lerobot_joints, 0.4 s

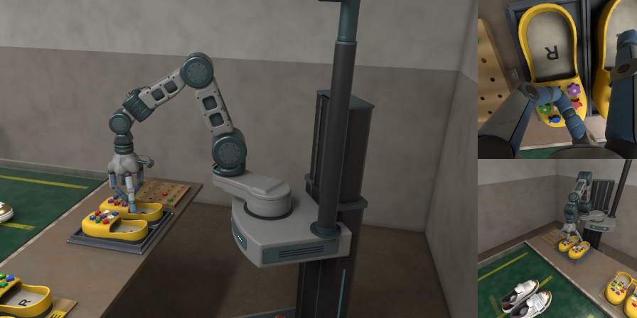R joints 54 -42 13 118 0 49 -20, 487 -200 73, 1 0 -100, 99 14 1, 0, tips 0 -6 157, 107 0 151, 0 8 157, -108 0 151. Torso joints 536. Base. Camera 451 1114 722, -24 -90 -37, -97 25 2
{"j1.pos": 53.6, "j2.pos": -42.1, "j3.pos": 13.3, "j4.pos": 117.6, "j5.pos": -0.2, "j6.pos": 48.7, "j7.pos": -19.6, "grip.pos": 0, "thumb_x.pos": 0.0, "thumb_y.pos": -6.0, "thumb_z.pos": 156.9, "index_x.pos": 107.3, "index_y.pos": 0.0, "index_z.pos": 151.3, "middle_x.pos": 0.0, "middle_y.pos": 8.1, "middle_z.pos": 157.0, "ring_x.pos": -107.5, "ring_y.pos": 0.0, "ring_z.pos": 151.2, "t1.pos": 536.4, "forward.pos": 0.0, "left.pos": 0.0, "turn_left.pos": 0.0}

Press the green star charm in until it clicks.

{"j1.pos": 54.4, "j2.pos": -43.2, "j3.pos": 12.3, "j4.pos": 116.9, "j5.pos": 0.0, "j6.pos": 50.8, "j7.pos": -28.6, "grip.pos": 0, "thumb_x.pos": 0.0, "thumb_y.pos": -13.9, "thumb_z.pos": 157.0, "index_x.pos": 111.4, "index_y.pos": 0.0, "index_z.pos": 148.5, "middle_x.pos": 0.0, "middle_y.pos": 12.1, "middle_z.pos": 155.6, "ring_x.pos": -111.1, "ring_y.pos": 0.0, "ring_z.pos": 148.5, "t1.pos": 535.5, "forward.pos": 0.1, "left.pos": 0.0, "turn_left.pos": 0.0}
